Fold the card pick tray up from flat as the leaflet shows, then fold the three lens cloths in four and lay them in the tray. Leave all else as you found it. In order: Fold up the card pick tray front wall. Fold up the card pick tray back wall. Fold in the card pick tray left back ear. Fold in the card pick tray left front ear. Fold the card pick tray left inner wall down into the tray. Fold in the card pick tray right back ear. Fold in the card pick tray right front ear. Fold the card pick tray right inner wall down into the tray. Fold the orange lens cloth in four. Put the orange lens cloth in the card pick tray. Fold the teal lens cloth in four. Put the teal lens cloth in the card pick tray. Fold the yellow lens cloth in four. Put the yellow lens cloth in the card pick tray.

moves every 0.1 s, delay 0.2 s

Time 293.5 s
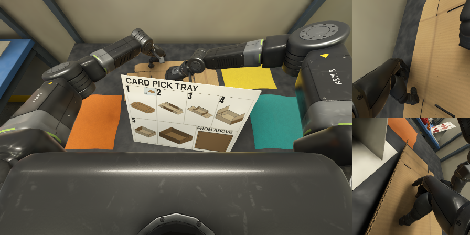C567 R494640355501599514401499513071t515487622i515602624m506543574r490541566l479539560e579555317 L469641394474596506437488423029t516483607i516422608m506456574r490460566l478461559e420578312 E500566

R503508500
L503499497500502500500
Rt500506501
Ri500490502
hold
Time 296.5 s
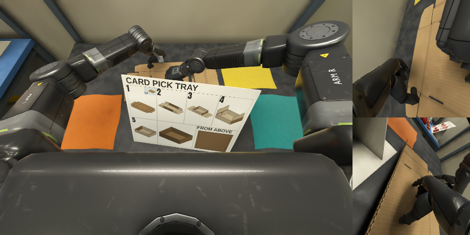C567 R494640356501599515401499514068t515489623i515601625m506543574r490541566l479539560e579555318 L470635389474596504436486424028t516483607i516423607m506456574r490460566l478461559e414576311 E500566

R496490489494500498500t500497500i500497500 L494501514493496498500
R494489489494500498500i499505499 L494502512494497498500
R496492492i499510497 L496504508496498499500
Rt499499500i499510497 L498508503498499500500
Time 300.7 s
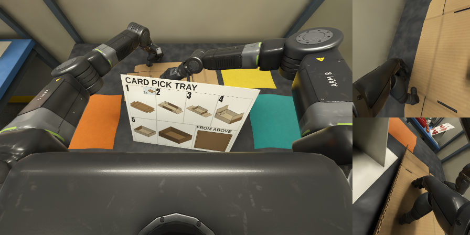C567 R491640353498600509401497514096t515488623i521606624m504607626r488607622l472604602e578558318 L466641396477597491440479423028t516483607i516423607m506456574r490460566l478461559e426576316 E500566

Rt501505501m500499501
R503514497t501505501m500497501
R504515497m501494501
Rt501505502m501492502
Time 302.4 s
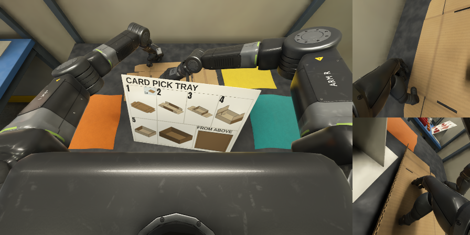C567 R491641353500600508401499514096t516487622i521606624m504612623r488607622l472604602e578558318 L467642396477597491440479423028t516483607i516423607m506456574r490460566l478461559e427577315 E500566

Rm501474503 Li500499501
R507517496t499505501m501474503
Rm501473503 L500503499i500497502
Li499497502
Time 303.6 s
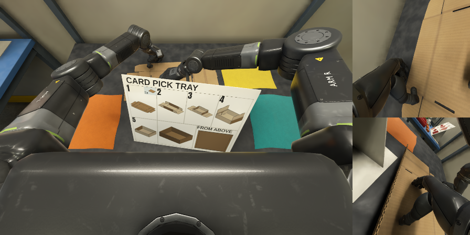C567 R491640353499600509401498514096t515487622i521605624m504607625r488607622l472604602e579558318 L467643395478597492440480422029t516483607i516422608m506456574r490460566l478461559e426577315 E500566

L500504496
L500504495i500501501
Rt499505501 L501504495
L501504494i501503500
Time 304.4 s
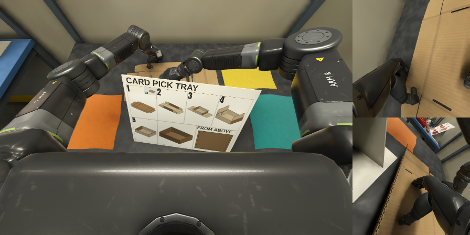C567 R491640352498600509401497514096t515487622i521606624m504606625r488607622l472604602e579558318 L467643394478597492441480422031t516483607i515418609m506456574r490460566l478461559e423578314 E500566

hold
Li502509499
Li502510498
Li502511498
Li502512498
Rm501474502 Li502512498
R508517496 L501503494i502513497
hold
L501501495i502513497
Rt499505501 L501500496
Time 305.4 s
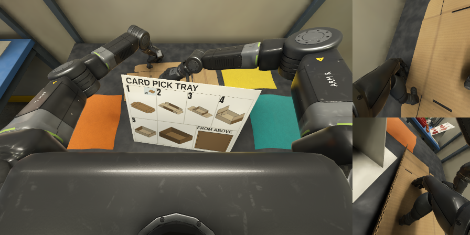C567 R491640352498600508401497514096t515487622i521606624m505606625r488607622l472604602e579558318 L467643394478597492441480422030t516483607i515420608m506456574r490460566l478461559e423578314 E500566

Rm499476502 L501498496
L500496495i502513496
Rm498477502 L500494494
L500494494
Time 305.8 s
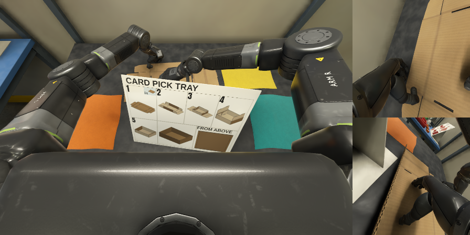C567 R491640352498600508401497513096t515487622i521606624m506605625r488607622l472604602e579558317 L467642393478597491441479422030t516483607i516421609m506456574r490460566l478461559e423578314 E500566

Rm498478502 L501494495i503513495
L501494495
Rm498479503 L501494494
L501493494i503513495
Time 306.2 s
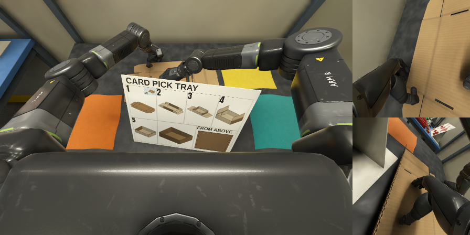C567 R491640352498600508401497513096t514488622i521606624m505604625r488607622l472604602e579558318 L467640393477597491441479422029t516483607i516421608m506456574r490460566l478461559e422577314 E500566

Rm497480503 L501492494i503513494
Rt500504501m497481503 L501492493
L500491496i500499501
Rt502504501m499482503 L500492497i498491504
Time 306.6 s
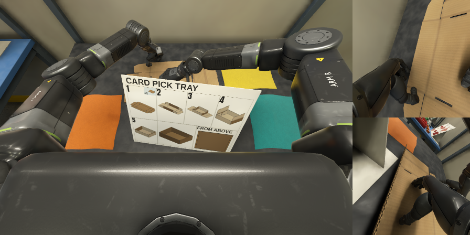C567 R491640352498600508401497513096t514488622i521606624m505603626r488607622l472604602e579559318 L467638392477597491441479422025t516483607i518430605m506456574r490460566l478461559e421576314 E500566

Rm499483503 L501493496i498490504
Rt503504501 L501494493
Rm499484503 L500495491i499497501
Rt503503501 L500496491
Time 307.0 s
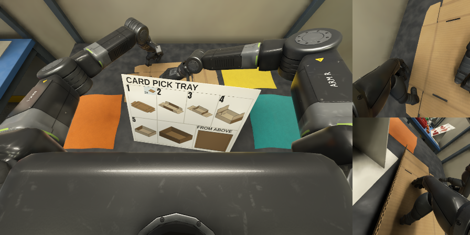C567 R491640352498600508401497513096t513489622i521606624m504604626r488607622l472604602e579559318 L467635390477597491440479423027t516483607i517426607m506456574r490460566l478461559e418575314 E500566

Rm499485502
Rt504503501
Rm499486502 L500500501
hold
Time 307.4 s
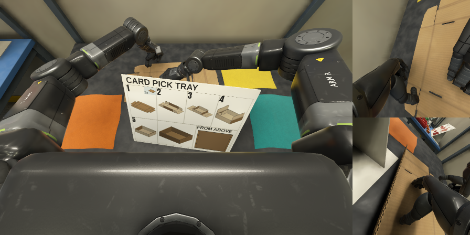C567 R491640352498600508401497513096t514489622i521606624m504604626r488607622l472604602e579559318 L467633387477597491440479423029t516483607i516423608m506456574r490460566l478461559e415575313 E500566

Rm498487503
Rt504503501
R508516499m498488503
R508514500m498488503
R508512501t505503501m498489503
R508511504498503494500
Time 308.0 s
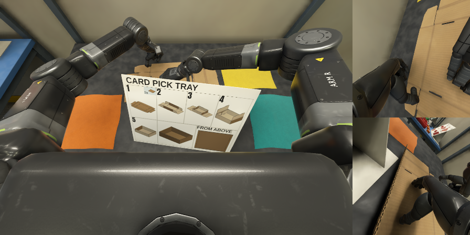C567 R491640352499600508401498512096t514489623i521606624m504604626r488607622l472604602e579559318 L467633387477597491440479423029t516483607i516423608m506456574r490460566l478461559e415575313 E500566

R508510506498505495500
R509510508498505495500t502501500m497488502
R509510508499505495500m496488502
R508509508499505495500t499501500m496489502
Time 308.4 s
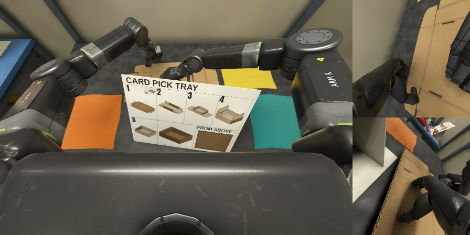C567 R492640353499600508401498515096t519491623i521606624m505605626r488607622l472604602e579558318 L467633387477597491440479423029t516483607i516423608m506456574r490460566l478461559e415575313 E500566

R508509507
R506509504498503495500t499501500m496490502
R505509502t499500500m497491501
Rt498497500
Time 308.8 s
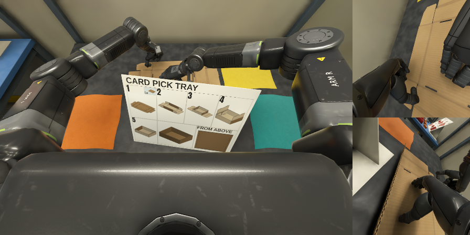C567 R493640356500600508402498518096t517492623i521606624m504604626r488607622l472604602e579558318 L467633387477597491440479423029t516483607i516423608m506456574r490460566l478461559e415575312 E500566

Rt498496500m498493501
Rm498494502
hold
Rm498495502
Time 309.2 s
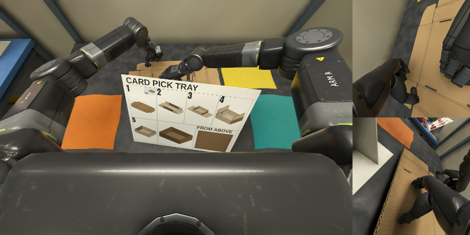C567 R493640356500600507402499519096t516488623i521606624m504603625r488607622l472604602e579558318 L467633387477597491440479423029t516483607i516423608m506456574r490460566l478461559e415575312 E500566

Rm497495502 Li500499500
Rm497496502 Lt516492504i500491504m500500508r500500502
Lt540473501i501466506m498487535r499499521l501503506
Rm498497502 Lt550452489i504450500m497441550r495469550l496490532
Lt537439473i508451489m498398523r493416542l486453544
Lt506439467i508471486m500409496r493399508l479421522
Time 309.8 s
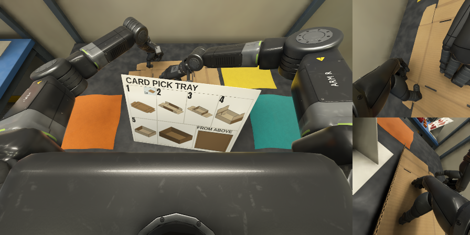C567 R493640356500600507402499519096t515488623i521606624m504604625r488607622l472604602e579558318 L467633387477597491440479423027t534476611i516410613m506456587r490461572l479462561e415575312 E500566

Rm497497502 Lt488456473i507488490r497431486l484431497
Rm497498502 Lt489479486i504495496r500479489l492463483
Lt492493496i501507505m500503501r501498498l500489491
Rm497498502 Lt499501502i498531513m500522511r501511507l501499499
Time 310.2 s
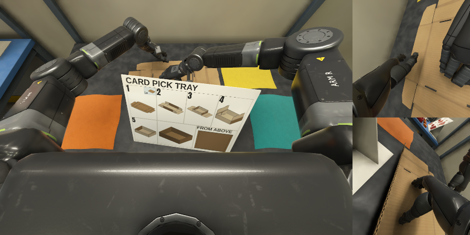C567 R493640356500600507402499519096t515488623i521606624m504605625r488607622l472604602e579558318 L467633387477597491440479423031t567404578i524362602m504354610r483364606l460391598e415575312 E500566

Rm497498502 Lt501504505i497550508m501546510r502532510l505517509
Rm497499502 Lt504506506i498546497m501551502r503550504l507538508
Lt505505503i499528493m501538494r503543496l507542501
L500500500r502526491l505530493
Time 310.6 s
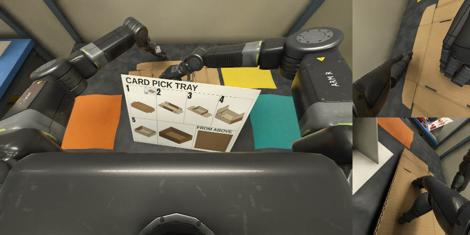C567 R493640356500600507402499519096t515488623i521606624m504605626r488607622l472604602e579558318 L467633387477597491440479423000t560399576i524391613m504376619r484376612l461386593e415575312 E500566

Rm497499501 Lt501501501i500504498m500507496
Lt500501501i500501499m500503497l501505497
R504506500m497500501 L500500501500499499500l500502499
R504496500 L500501505501493496500
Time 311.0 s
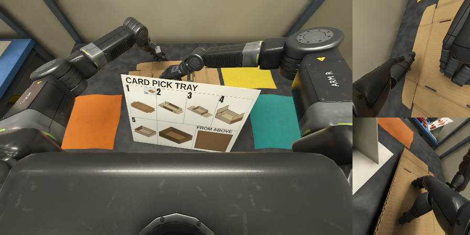C567 R493640356500600507402498519096t515488623i521606624m504605626r488607622l472604602e579558318 L467633387477597491440479423000t565404579i523419606m505414613r487421607l468430592e415575312 E500566

R509485500 L501502509502487493500
R524479496496497497500 L501502511502483492500
R541477489494493498500m501500499 L502500509503482492500
R553480485492490499500m502501499e541498482 L502500509503482492500
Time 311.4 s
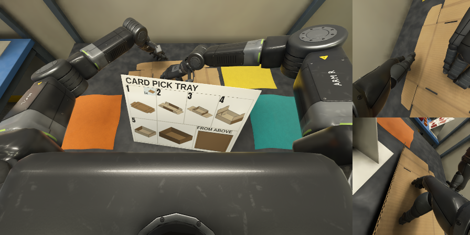C567 R495638355502600506402501519096t515488623i521606624m502606627r488607622l472604602e580556317 L467634388482598490446482418000t564405580i523420605m505416611r487421606l468431591e415576311 E500566

R555482484492490500500m502501499e539498480 L503501509503482492500
R554482485492490500500e536498479 L502502510503482492500
R554483486492490500500e533498479 L502502511503482491500
R554482486492489500500 L502502510503482491500
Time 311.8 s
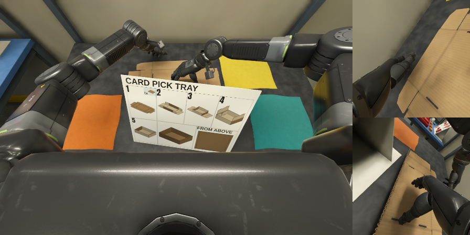C567 R512630351504600498400504509096t515488623i521606624m503606626r488607622l472604602e594554311 L469634392495599491465490407000t564405580i523420605m505416611r487421606l468431591e415578311 E500566

R549485487492490500500 L502504509502484492500
R532495489 L501508505502490495500
R514506492497497499500 L500513502501496498500
R503513495 L499517499
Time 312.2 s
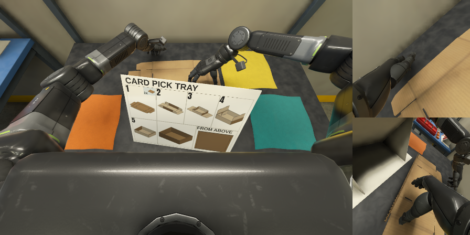C567 R532624345504599489400504495096t515488623i521606624m504606626r488607622l472604602e606553303 L470635396509599494487496401000t564405580i523420605m505416611r487421606l468431591e417581310 E500566

R500513496 L498516499
L499510499
hold
R500499499
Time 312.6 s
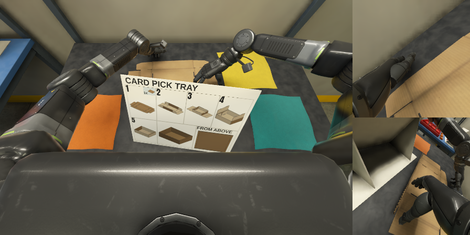C567 R536628343505599487400504492096t515488623i521606624m504606626r488607622l472604602e607555301 L470641397511599495491496400000t564405580i523420605m505416611r487421606l468431591e419584309 E500566

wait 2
R499499499
hold
R498499499 L499499499
hold
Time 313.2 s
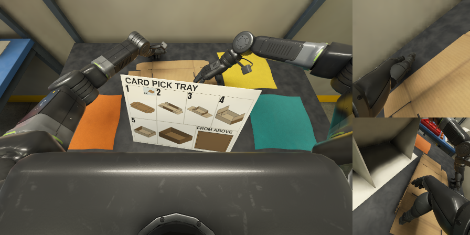C567 R536629343505599487400504492096t515488623i521606624m504606626r488607622l472604602e607556301 L470642397510599496491497400000t564405580i523420605m505416611r487421606l468431591e419584309 E500566

hold
L499499499
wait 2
R499498498501500502500
R499497495501500504500
